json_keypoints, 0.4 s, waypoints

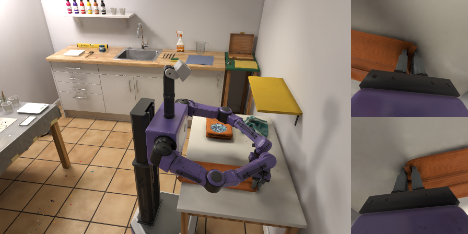R 583 -84 15, -12 -1 -99, -99 -8 12, 16. L 572 50 15, -12 -1 -99, 99 9 -12, 16. Base. Camera 356 -1134 1094, -20 82 -53, 97 23 0
{"right": {"points": [597.7, -83.1, 133.9, 601.3, -82.4, 12.6, 565.5, -85.5, 17.0]}, "left": {"points": [586.1, 51.4, 133.8, 589.9, 51.6, 12.5, 553.9, 48.5, 16.9]}, "base": [0.0, 0.0, 0.000]}

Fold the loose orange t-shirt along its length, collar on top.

{"right": {"points": [591.8, -83.6, 130.0, 591.6, -83.6, 9.1, 562.8, -86.1, 12.7]}, "left": {"points": [579.4, 51.4, 130.9, 579.0, 51.3, 10.1, 551.1, 48.9, 13.5]}}
